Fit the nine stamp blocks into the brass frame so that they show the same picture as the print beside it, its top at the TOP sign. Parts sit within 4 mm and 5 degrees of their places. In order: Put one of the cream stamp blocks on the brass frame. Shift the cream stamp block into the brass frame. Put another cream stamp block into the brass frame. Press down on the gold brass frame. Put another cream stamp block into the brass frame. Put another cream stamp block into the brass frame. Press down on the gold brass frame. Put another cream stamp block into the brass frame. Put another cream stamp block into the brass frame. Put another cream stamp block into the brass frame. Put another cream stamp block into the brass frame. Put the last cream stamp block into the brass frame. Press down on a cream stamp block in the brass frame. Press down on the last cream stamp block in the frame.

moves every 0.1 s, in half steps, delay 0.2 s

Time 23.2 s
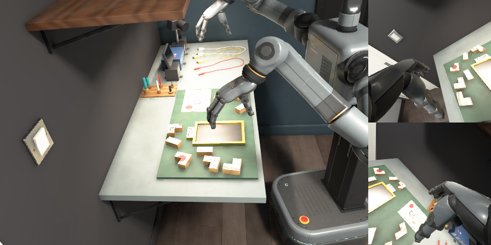C537 R519619560499600500401499488096t517487622i529606624m506607625r482607621e576615637 L520635443499600500599501512096t517513622i529394623m506393625r482393621e607640402

hold
Lm500502500
Lm500519499r501511502
Lm500544486r504542495
Li500501500m500556464r505563468
Lm500543457r504553450
Lm500519468r501525456
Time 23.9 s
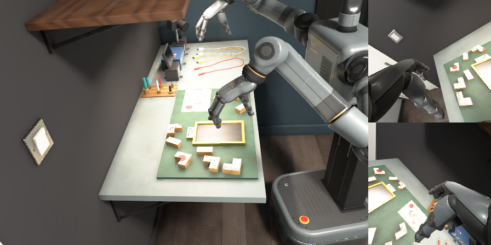C537 R519619560499600500401499488096t517487622i529606624m506607625r482607621e576615637 L520635443499600500599501512080t517513622i529394624m506437611r486435615e607640402

Lm500505486
Lm500501494r500501493
Li500501501m500500495r500499495
R503504505t500506502i499494501m500494500r501494500 L498504501500504500500t500494502i499510502
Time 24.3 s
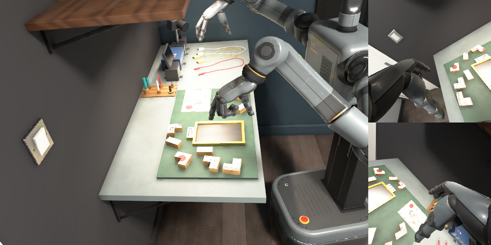C537 R519619560499600500401499488096t517487622i529606624m506607625r482607621e576615637 L520635443499600500599501512071t517513622i529395624m506456579r487461571e607640402

R506510517t500511502i499489501m500488500r501488500 L497510504500512500500t500489502m500500498r500499497
R515524539t500512501i499489501m500488500r501488500 L493524508500528500500t500488501i499512500
R528542569t500506500i500495500m500495500r500496500 L487542513500548500500t500494500i500503499
R534552581499500498500t500503500i500496500m500495500r500495500 L484550517500556500500t500497500i500503500
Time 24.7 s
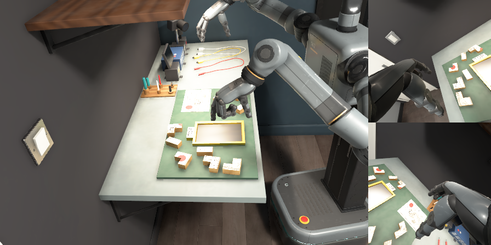C537 R520622564499600500401499488082t517497624i528596625m506597625r483596621e582615640 L519638443499600500600501501055t517503624i528406625m506456575r487460567e607642402

R535548574i500499500m500499500 L484548517500554500500t500498500i500502500
R530542565t500509501i500495501m500497500e666404478 L484544512501550502500t500493501i500508501m500500499r500500499
R523538556t500502500i500499500m500498500r500499500 L485544510503546501500t500498500i500501500m500500501r500500499
R517536547t500505500i500497500e587460468 L485544510502546499500m500500501r500501500
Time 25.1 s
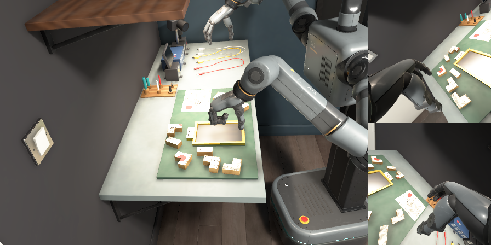C537 R527633580500600500401500488075t517501624i528592625m506593625r483592621e618598644 L515648447499600500592501461049t517499624i527411625m506456575r487460567e606649404

R515536544t500496499i500502499e582432437 L485542514500544500500r500500501
R510530533t500502500i500499500m500498500e566414413 L483546515500550500500
R504520513t500498500i500501500m500499500e532436430 L483554515500562500500m500500499
R500510500t500499500m500501500e509470464 L479562515500568500500
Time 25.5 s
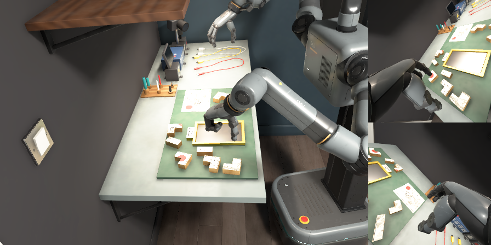C537 R530641589500600500401500488072t517503624i528591625m506591625r483592621e636584631 L512658450500600500572500431049t517498624i528410625m506456576r487460567e603654407

Rm500501500 L474564520500570500500
L476564523500572500500
L478562522499572503500
L479562517499564503500
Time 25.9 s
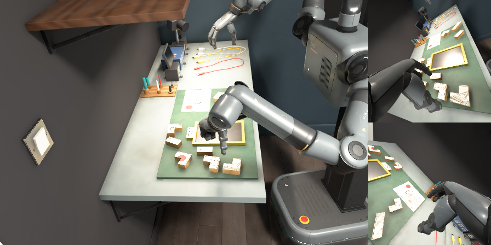C537 R530642589500600500401500488073t517502624i528591625m506592625r483592621e637581626 L507672454501600500527500404049t517498624i528410625m506456575r487460567e592657414

L484560512500552500500
L489546510500536500500
L496528504
L500512500498504501500
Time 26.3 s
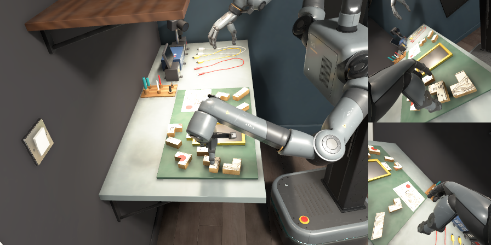C537 R530642589500600500401500488073t517502624i528591625m506592625r483592621e637581627 L503685457500600500488500401049t517498624i528410625m506456575r487460567e582657423

L502504499
R500500500
hold
hold
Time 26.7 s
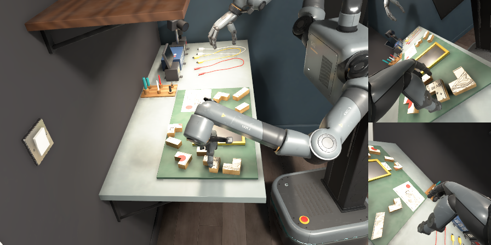C537 R530642589500600500401500488073t517502624i528591625m506592625r483592621e637581627 L503686457500600500486500401049t517498624i528410625m506456575r487460567e581658424

L500500500
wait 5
L499504498
L497508499503500501500
L497510499
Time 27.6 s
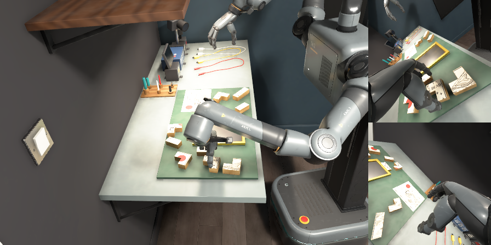C537 R530642589500600500401500488073t517502624i528591625m506592625r483592621e637581627 L503686457500600499486500401049t517498624i528410625m506456575r487460567e581658424

L496510497
L496512497
L497510499
L500510500
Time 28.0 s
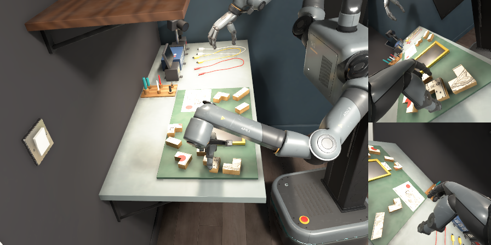C537 R530642589500600500401500488073t517502624i528591625m506592625r483592621e637581627 L502689457500600501486501401049t517498624i528410625m506456575r487460567e581659424

L500510500
L500512500
L500510500
L500510500
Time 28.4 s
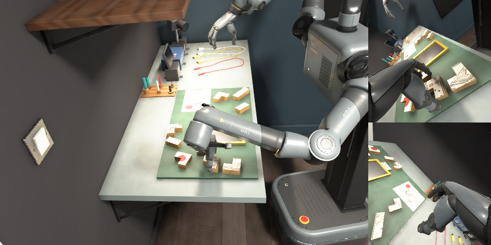C537 R530642589500600500401500488073t517502624i528591625m506592625r483592621e637581627 L502691457500600501486501401049t517498624i528410625m506456575r487460567e581659424

L500510500
L503510501
L503510501
L500512500
